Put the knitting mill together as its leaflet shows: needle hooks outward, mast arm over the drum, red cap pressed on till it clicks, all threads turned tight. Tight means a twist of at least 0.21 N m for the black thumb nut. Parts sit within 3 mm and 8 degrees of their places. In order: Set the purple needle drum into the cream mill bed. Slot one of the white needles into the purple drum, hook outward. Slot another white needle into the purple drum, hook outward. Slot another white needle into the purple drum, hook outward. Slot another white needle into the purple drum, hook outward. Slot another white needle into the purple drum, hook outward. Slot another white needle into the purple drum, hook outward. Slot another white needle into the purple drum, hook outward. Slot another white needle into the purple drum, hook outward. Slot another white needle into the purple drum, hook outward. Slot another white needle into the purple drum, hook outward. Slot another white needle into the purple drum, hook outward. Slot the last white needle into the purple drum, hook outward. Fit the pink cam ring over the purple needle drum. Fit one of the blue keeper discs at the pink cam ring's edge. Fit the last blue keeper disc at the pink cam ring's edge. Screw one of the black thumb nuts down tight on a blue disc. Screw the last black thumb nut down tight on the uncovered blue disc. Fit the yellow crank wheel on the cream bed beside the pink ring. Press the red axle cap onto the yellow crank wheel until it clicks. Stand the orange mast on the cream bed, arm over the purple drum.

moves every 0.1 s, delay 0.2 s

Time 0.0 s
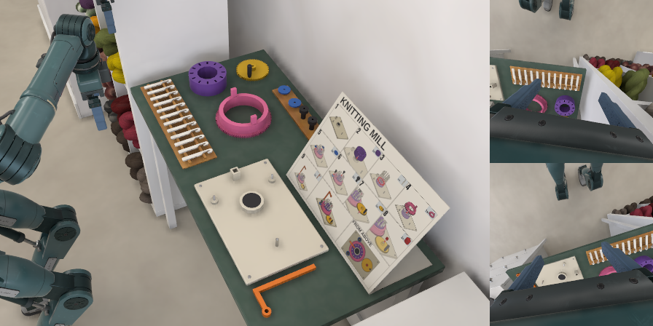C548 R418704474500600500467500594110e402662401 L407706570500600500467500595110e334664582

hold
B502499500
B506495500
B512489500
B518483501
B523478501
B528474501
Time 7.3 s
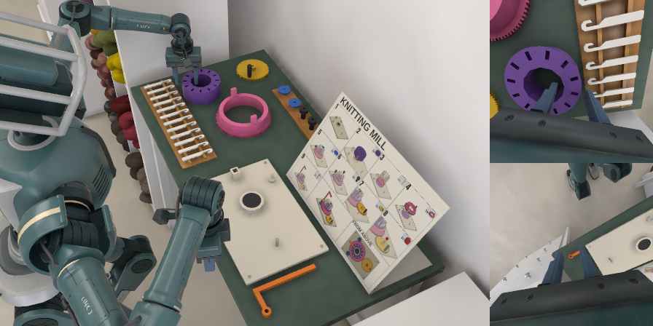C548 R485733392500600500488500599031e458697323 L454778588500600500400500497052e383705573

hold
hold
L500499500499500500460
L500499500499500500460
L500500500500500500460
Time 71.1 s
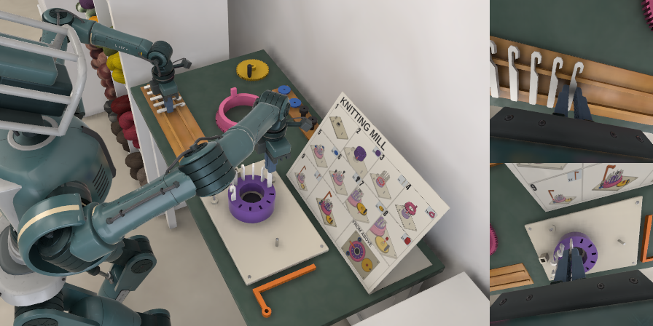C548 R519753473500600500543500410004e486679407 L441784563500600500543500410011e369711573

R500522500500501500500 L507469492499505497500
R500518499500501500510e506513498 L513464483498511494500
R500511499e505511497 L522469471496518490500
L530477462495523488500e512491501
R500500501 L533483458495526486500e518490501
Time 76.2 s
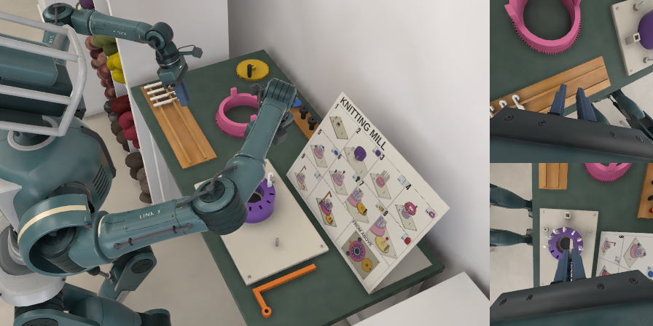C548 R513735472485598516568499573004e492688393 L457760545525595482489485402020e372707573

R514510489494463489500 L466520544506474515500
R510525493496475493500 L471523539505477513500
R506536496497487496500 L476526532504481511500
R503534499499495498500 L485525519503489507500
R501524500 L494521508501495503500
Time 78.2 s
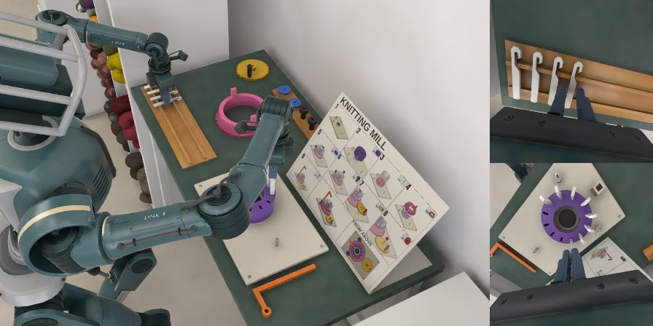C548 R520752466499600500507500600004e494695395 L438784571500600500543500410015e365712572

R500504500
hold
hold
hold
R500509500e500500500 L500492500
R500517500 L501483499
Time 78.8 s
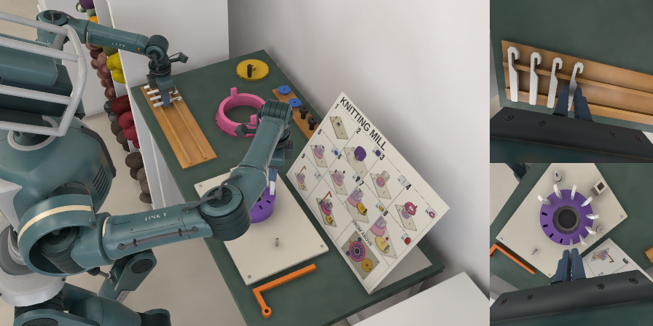C548 R520754466499600500508500600004e494696395 L438784571500600500542500409011e365712572

R500521500500501500500 L505475494499503498500
R500518500500501500510 L508474488499506496500
R500511500 L514474481498510494500
L518476476497514493500
L523481470497517491500
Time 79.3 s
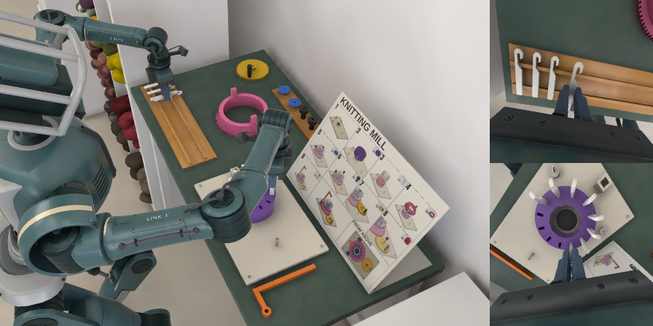C548 R520762466499600500508500600009e494699395 L440774567504600499537498407011e364711572

R500498500 L526486466496519490500
R499489500500502500500 L527488464496520489500e513493501
R498478501501507502500 L527488464496520489500e513493502
R493473504503519505503 L527487464496520489500e515494502
R489475507505532509500 L526488463495520489500e518494501
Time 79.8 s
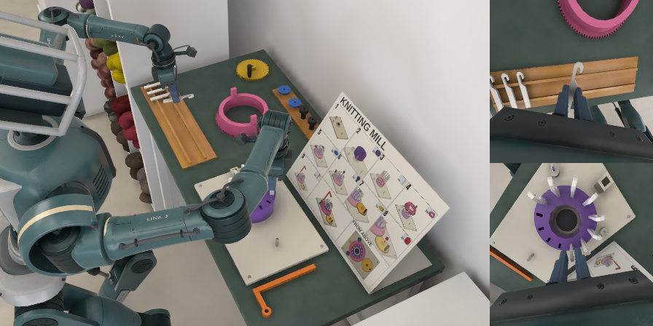C548 R520759466499600500511500599014e494697395 L453765551519598489503488401011e370708573

R485480510506542513500 L526487463495520489500
R484483512507548515500 L526487463496520489500
R483486513507551516500 L526487464496520488500
R483486513506551517500e499494483 L526487464495520488500
R483486512504550519500 L525487464495520489500
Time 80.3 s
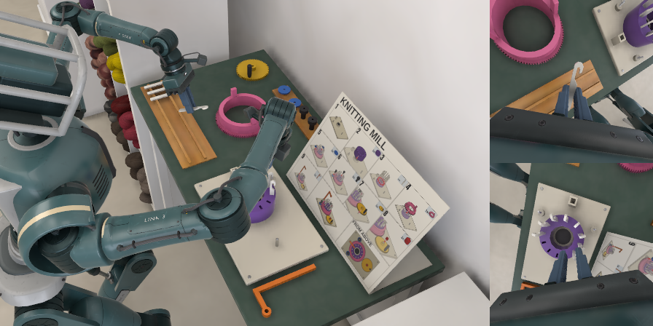C548 R514749470485598514564499577017e494695392 L465759533530592474469484406011e379706573

R484486512502549522500 L525487463496520489500
R484485512501548525500 L525487463496520489500
R484485512501547527500 L525487463496520489500e529497495
R483485513500545530500 L523487465496519489500
R484485512500543531500 L522488467496518489500
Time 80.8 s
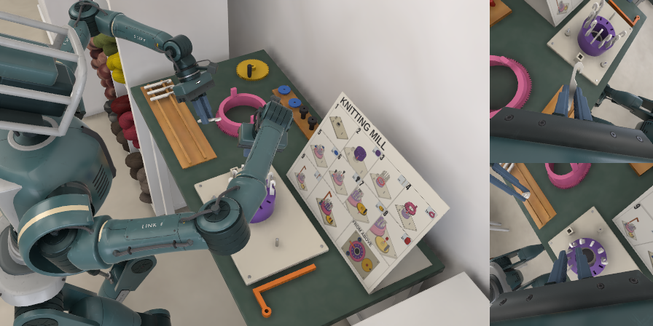C548 R504740477473588540594533491017e493692383 L480752512534582453431488428011e396704571

R487486511500539528500e497494486 L520489470496516491500
R489488509500533524500e496491488 L517490473497514492500
R492491507500524518500 L513492479498511493500
R495495504500516512500 L509495485498508495500
R498497502500508506500 L505497492499505497500
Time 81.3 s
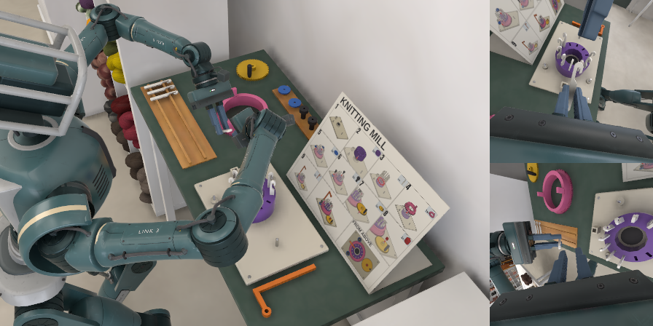C548 R498734482469574560547566442017e492690377 L490746497531573440413497451011e408705568

hold
L500500500500500500500
R500500500500500500500 L500500501
hold
hold
hold
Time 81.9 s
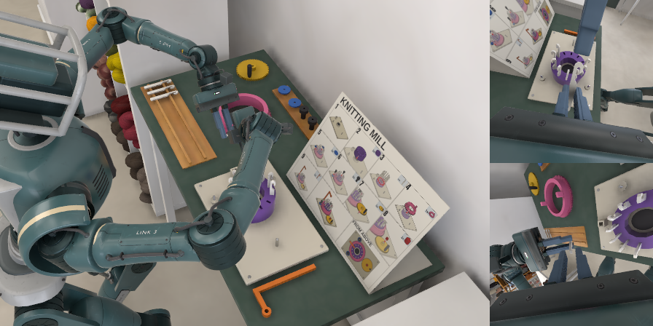C548 R496732483470571564530571436017e491689375 L492745493530571436409500458011e411706566

R497506506
R494512512
R493514513
R494511511500500500483
R497506506
R499502503
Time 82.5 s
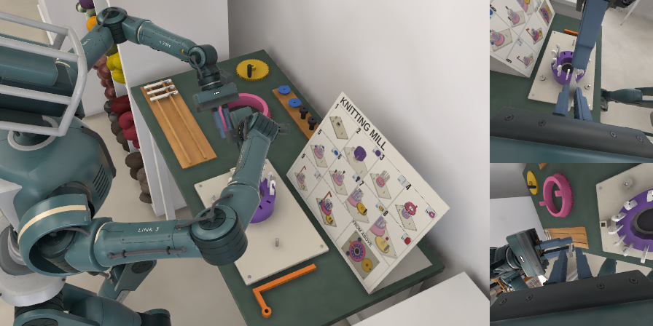C548 R494736487470571564530571436017e492690379 L492745493530571436409500458011e411706566

hold
L500500499500500500510
L500500499499500500509
L500500500
L500500501500500500500
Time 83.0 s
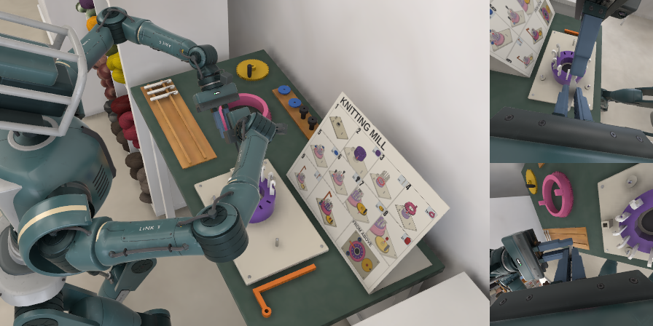C548 R494737489470571564530571436004e492691380 L492745493530571436409500458020e411706566

R500500499500499499500 L499499502
R502498497500495496500 L497493507
R505497494500489492500 L492488515500498501500
R509497489498480485500 L485492527502492504500
R512498483497472478500 L478501537503486508500
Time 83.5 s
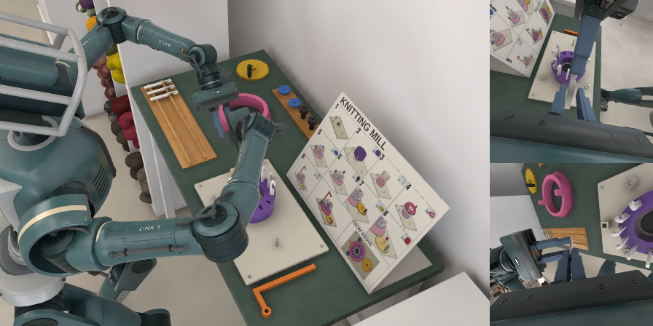C548 R494737488470571563533570437004e492691380 L492744494530571436409500458020e410706567

R516498479497465473500 L473510543504480511500
R518498477496460470500 L471515544504477513500e459497509
R520497476495457471500 L470518545505476514500e461496506
R520497476495455473500 L471519546505476513500
R520497476494454476500e498492509 L470519546505476513500
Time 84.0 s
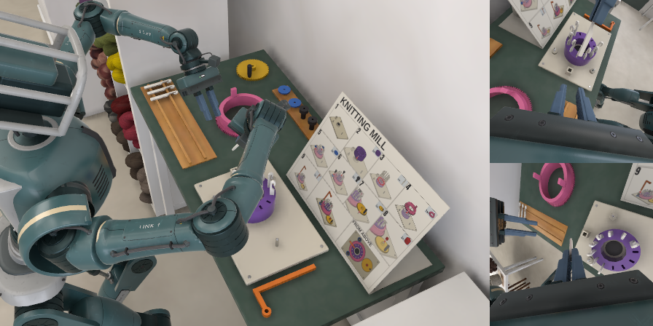C548 R501736479473585544584544467004e492689383 L480745513535579449425490434020e393704572

R520497476492453479500e497491510 L469518545505476514500
R520496476490452482500 L469518545505477514500
R520497476490453484500 L469519545505477514500
R518503479491458486500 L469518546505476513500
R515513483492466489500 L468517545505476513500
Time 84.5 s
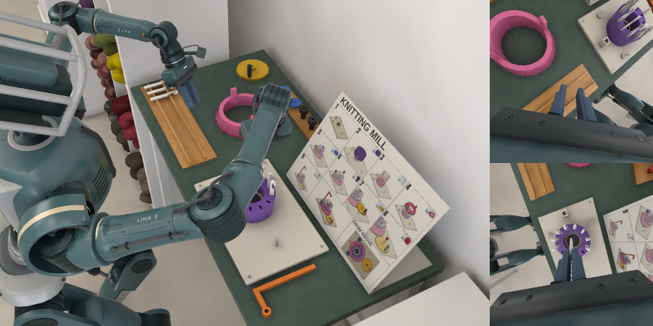C548 R513734465488598513586504551004e491685388 L463756539531591473468484407020e372707573

R509527490494479493500 L468518545505476514500
R505537496497490496500 L468518545505476514500
R502534498 L468517545505476514500
R500524499500499500500e502507498 L468518543505477513500
R500512500 L472522537504480511500
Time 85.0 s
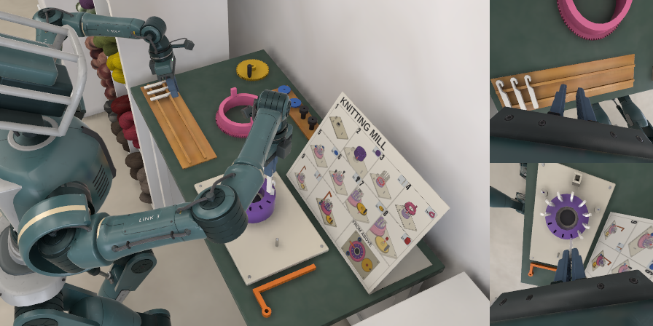C548 R518744459500600500557500582004e492689388 L447764561517598490510489401020e363710572

L478525530503484509500
L487524518502490506500
L495519507
L499511501
hold
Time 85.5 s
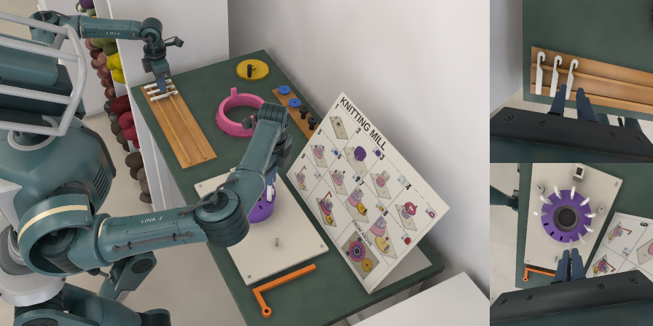C548 R518750459500600500557500582004e493691388 L434775578501600499542499409020e360712571

hold
hold
hold
R499501500501500500500 L500507500
R499503500501500501500 L500513500
R500505500 L500515500501499501500
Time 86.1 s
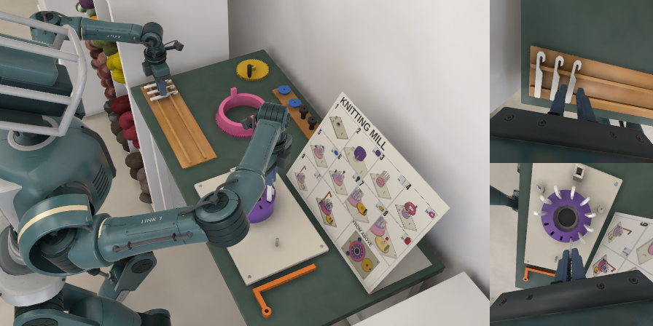C548 R518750459500600500557500582004e493691388 L434778578500600500542500409020e360712571

R500506500 L500512501501499501480
R500507500 L499508500500500500500
R500506500 L500503500
R500504500
hold
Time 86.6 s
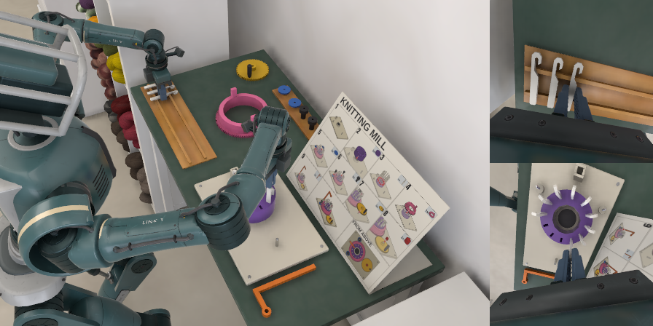C548 R518753459499600501557500582004e493692387 L434784578500600500543500410011e361713571

hold
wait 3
R500509500 L500491500
R500518500 L501480498
R500521499 L506471492499504498500
R500517500500501500510 L512468484499509495500
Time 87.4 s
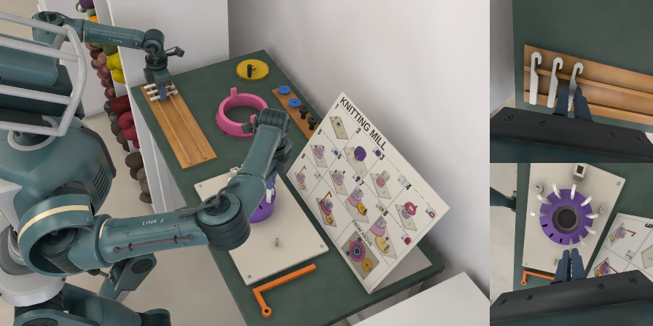C548 R518756459499600500557500582004e494694387 L434782578500600500543500410011e361712571

R500511500 L519472474498514493500
L525479466496517491500
L529484460495520489500
R500498500 L530486459496521488500
R499489501501501500500e500499500 L530487458496521488500e515492503
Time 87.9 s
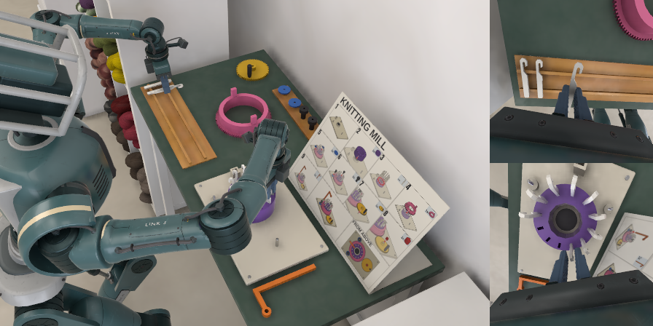C548 R518762459499600500557500582014e494697388 L442769568509600496525494403011e362711571

R498479502502505502500e498490498 L530487457495521488500
R493473507504518506503 L530486458495522488500
R488472512507531510500 L530487457495522488500
R484477517509540513500 L530487457496521488500
R483481519510546515500 L529486457496521488500
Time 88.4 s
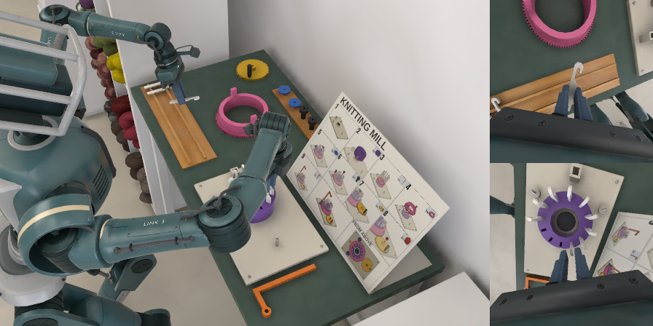C548 R516753461494600505571501571017e494693387 L459761544527594479480485403011e373707573

R482483520509548518500 L529486457495521488500
R482483520508547521500e498497488 L529486457495521488500
R482483520506546523500 L528486457495522488500
R482483520505545525500 L528486458496521488500
R482482520504543528500 L527486458496521488500e534497494
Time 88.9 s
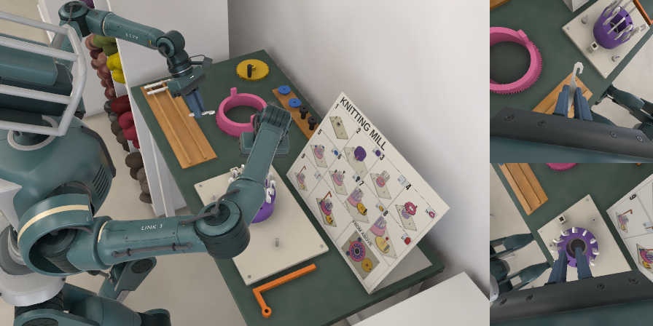C548 R508744470480593530598519506017e493692382 L473755523534586462445485417011e385705573

R484483519504541530500 L526486458496521488500e535498492
R486485517503536527500 L525487462496519489500e533500491
R489487514503530523500 L522489466496517491500
R491490511502522517500 L516491474497513493500
R494493507501515512500 L511493482498509495500
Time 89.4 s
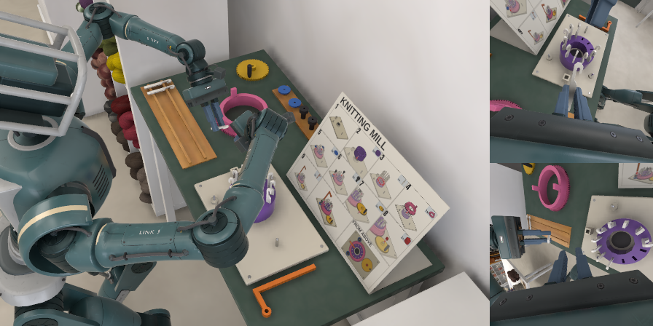C548 R498735481470576557552563442017e492691377 L488747499532575442415496448011e407705568

R497496504501508506500 L506497491498504497500
hold
hold
hold
hold
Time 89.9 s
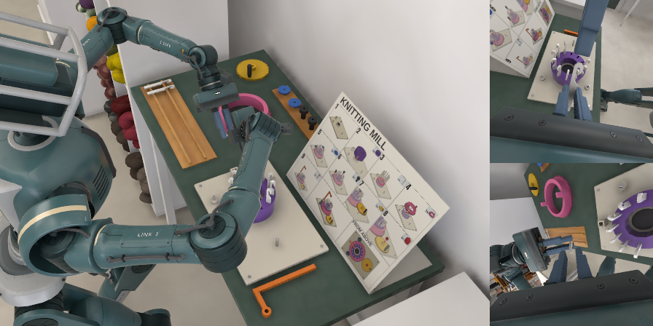C548 R496732484470571564529571436017e492691375 L492745493530571436409500458011e411706566

R497506505
R495512511500499501500
R494514514
R495511512500500500483
R497506506
R499503502500500500500
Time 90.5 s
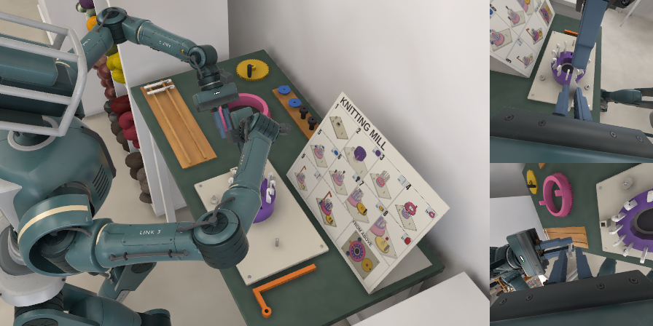C548 R495736487469570564530571436017e493693379 L492745493530571436410500457011e411706566

R500501500
hold
hold
L500499500500500499510
L500499500500500499509
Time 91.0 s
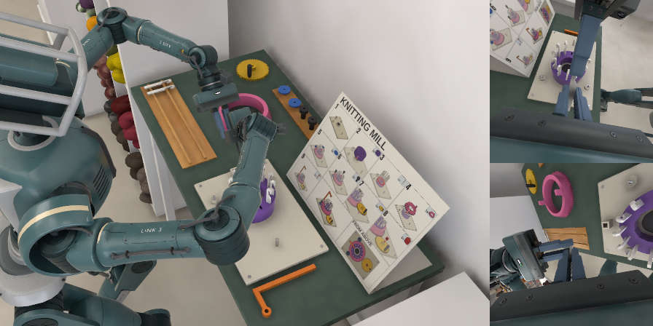C548 R494737489469570564530571436004e493693380 L492745493530571436410499457011e411706566

hold
hold
R500499500500499500500 L499499501
R501496496499495497500 L496493508500500501500
R503493491498489494500 L491487517501499502500
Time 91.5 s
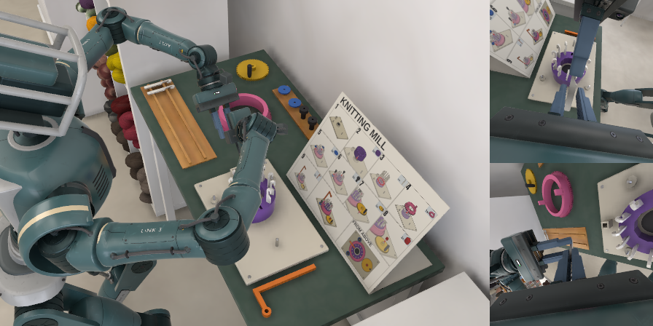C548 R494738489469571564530571436004e493693380 L492745493530570436410500457020e411706566

R507493483496479488500 L484492530502492504500
R511495476494470483500e499493510 L476502540503485508500
R514497470492463479500e498489513 L471512547504480511500
R517497466491458477500e497488513 L470516548504477513500
R519496464491456476500e497488511 L469518548504476513500
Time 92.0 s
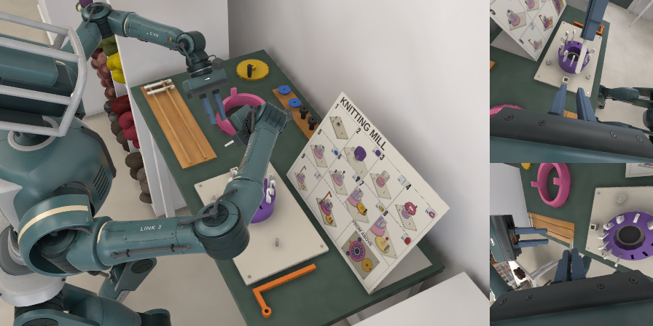C548 R497735481465581547563558449004e493692382 L484742507533575443417495444020e401705570

R520496464491456475500e496486507 L469518549505476514500
R521496465491457475500 L468518549505477514500
R521498467491459477500 L468518549505477513500
R518506472492465481500 L468518549505477513500
R515516479494472485500 L468518548505477514500
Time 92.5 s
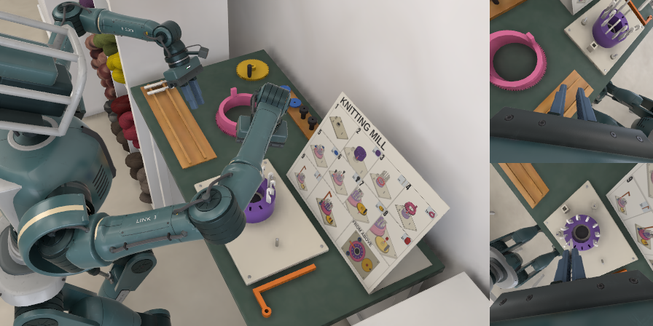C548 R508733462483598511598516510004e491685386 L468752533534587464451484414020e379706573

R509530488496483490500 L467518548505476514500
R504538495 L467518549505476513500
R501533499 L467517549505477513500
R500523500500500500500e502507500 L467517548505477514500
R500511500 L466517548505476514500
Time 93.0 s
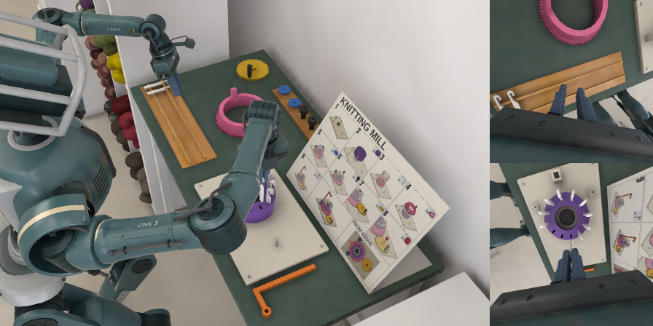C548 R513746455500600500590500543004e492687382 L450761558523596485495486401020e364710572

R500504500 L466518547505477513500
L470521542504480511500
L475525534504483510500
L485525521503489506500
L494521509
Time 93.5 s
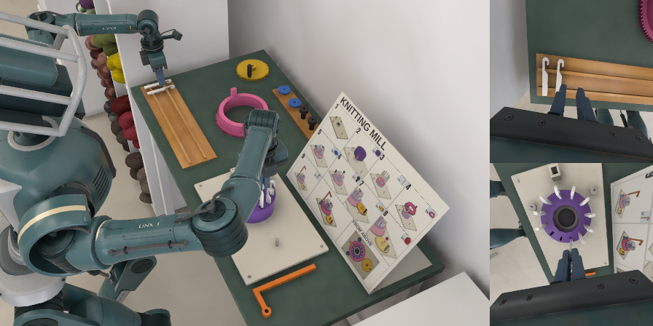C548 R513750455500600500590500543004e492689382 L432772583502600499539498408020e357712570

L499512502500499501500
hold
hold
hold
hold
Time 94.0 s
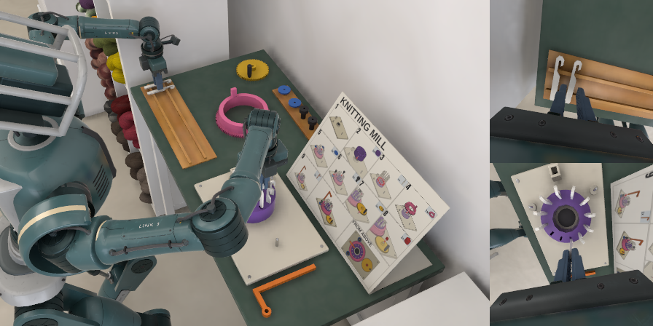C548 R513750455500600500590500543004e492689382 L431778586500600500543500410020e358713571

R499501501 L500506500
R498503502500500501500 L500513500501501499500
R499505501 L500515500
R500506500 L500512500500500500480
R500506500 L500507500500500500500
R500506500 L500503500
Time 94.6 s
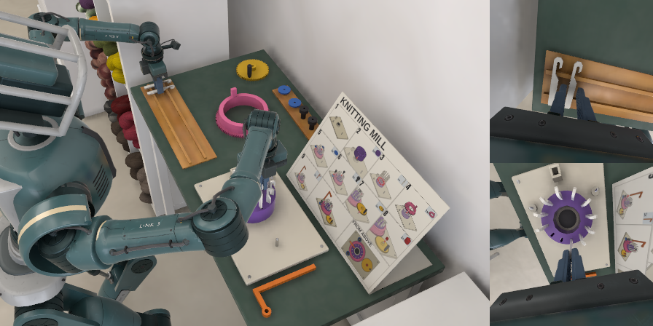C548 R512752455499600500590501543004e492690382 L431783586500600500542500409020e358713571

R500504500
hold
hold
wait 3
R500509500 L499491500
R500518500 L501479498
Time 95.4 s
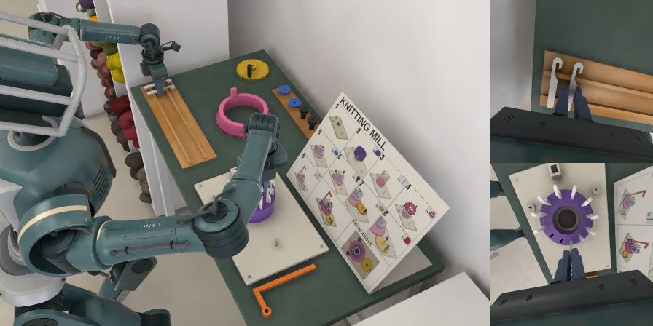C548 R512754455499600500590501543004e493691382 L431784586500600500542500409011e359713571

R500521500 L507468491499504498500
R500518500500500500510 L514465482498509495500
R500511500 L522472470497514492500
L528481461497518490500
R500500500 L532486456496521489500
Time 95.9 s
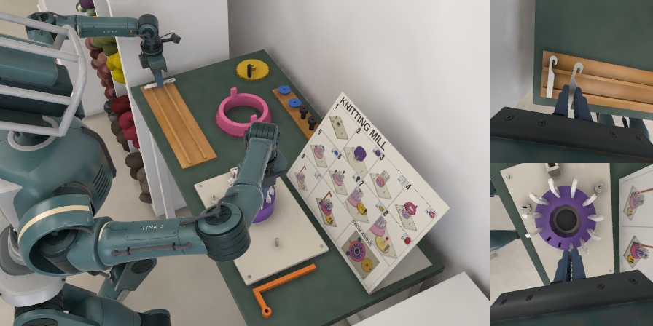C548 R512761455499600500590501543005e494694383 L433773582504600499537498407011e357712570

R500498500 L532487454495522489500
R500490500 L532487454495521488500
R498479502501503501500 L531487455496521488500
R494470508503513506500 L531487455496521488500
R489467515505524513503e498495502 L531487454495521488500e523494504
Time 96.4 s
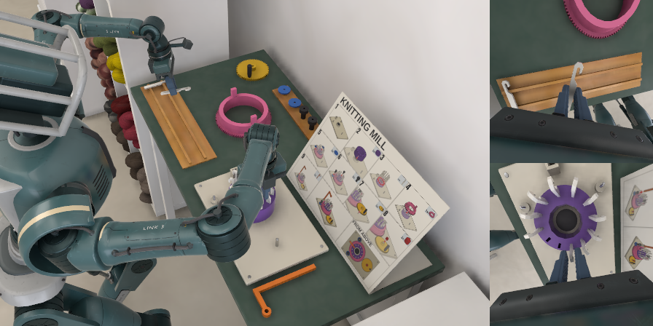C548 R512761455499600500590501543014e494694383 L449764560521597488500487401011e363711572

R485471522507533519500e499496506 L531487454495521488500
R483477526508540522500 L531486455496521488500
R482480529508543524500 L530486454496521489500
R482480529509544525500 L530486454495521489500
R484480529509544524500 L530486454495521488500
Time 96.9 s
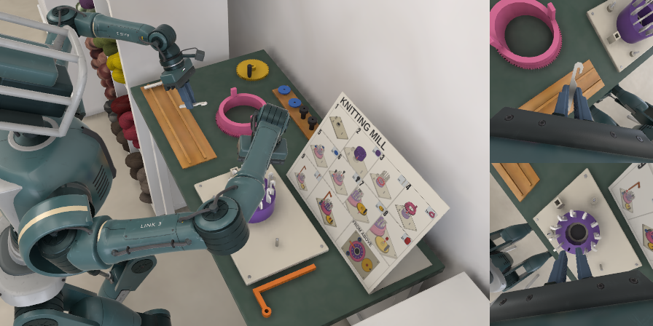C548 R506746464478596515597522499017e493691384 L465757535532590470460484410011e376709573

R486480529509543523500 L529486454495521488500
R488482526508538521500e498498485 L529486454496520488500
R490485521507532518500 L529487455496520488500
R493489515505523513500 L526488458496519489500
R496493510503516508500 L523488462496517491500
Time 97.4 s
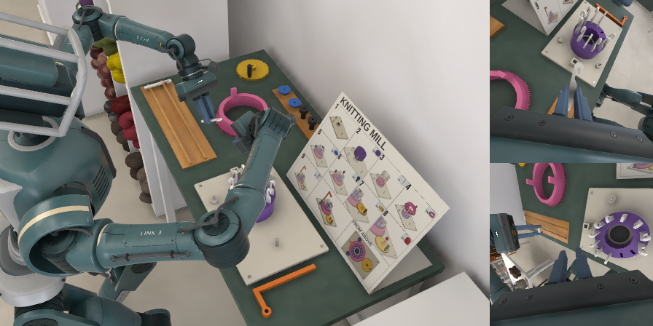C548 R498736479466578552555562443017e493693378 L481750511534579450426490433011e395708572

R499496505502508504500 L518491471497513493500
R499499502 L512494481498509495500e519500492
L506497491499504497500
R499500500500500500500
R500500500 L500500500
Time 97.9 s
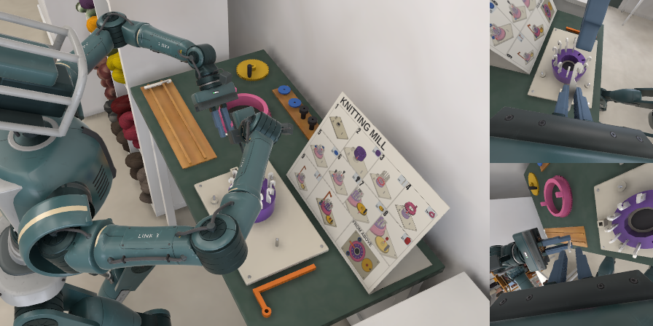C548 R496732483470571564530571436017e492692375 L492745493530571436410499457011e412710566

L500500500500500500500
hold
hold
R497506506
R495511511
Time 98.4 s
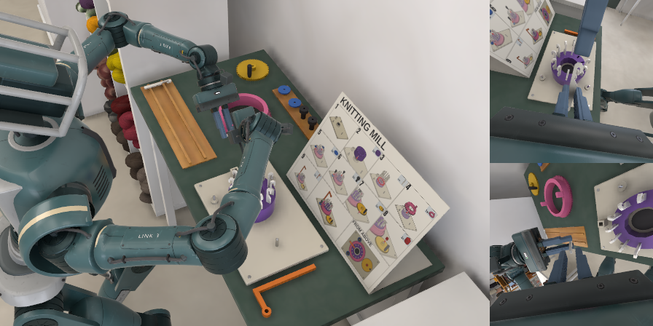C548 R496732483470571564530571436017e492692375 L492745493530571436409500457011e412710566

R494514513
R496511511500500500483
R497507507
hold
R500500500
